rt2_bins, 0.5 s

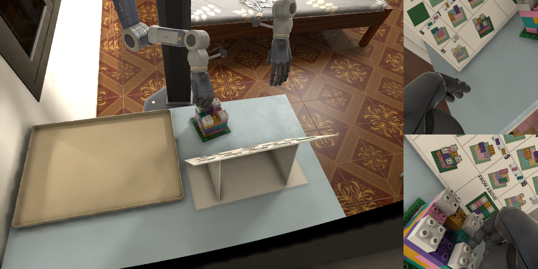R 459 122 107, 9 -18 -98, 92 38 1, 15, tips 13 25 124, 15 65 125, 7 45 63, -10 43 56, -22 42 51. L 302 411 132, 0 0 -100, -100 0 0, 96, tips 15 12 123, 21 -106 124, 4 -106 125, -12 -107 122, -28 -104 102. Base. Camera 1063 82 836, -55 4 -84, 2 100 4

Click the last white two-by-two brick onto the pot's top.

0 128 128 134 128 128 128 253 128 128 128 128 128 128 128 128 128 128 128 128 128 128 128 129 128 128 128 128 128 0 128 128 128 128 128 128 128 128 128 128 128 128 128 128 128 128 128 128
